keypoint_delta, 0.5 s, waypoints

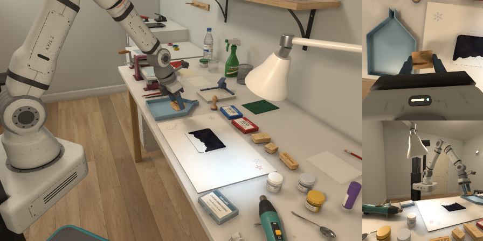R -12 501 1019, 31 93 19, 53 0 -85, 50. Camera 583, 0 49 87, 100 0 0

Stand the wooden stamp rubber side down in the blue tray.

R452519595501498494494500513
